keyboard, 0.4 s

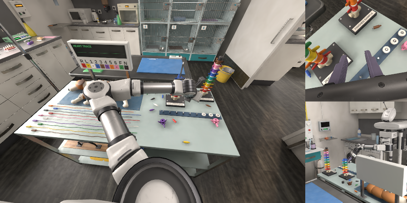R 254 449 469, 44 74 51, 76 -1 -65, 38. Base. Camera 607, 0 72 69, 100 0 0

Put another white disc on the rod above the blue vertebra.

> d52 f40 s23 i1 q16
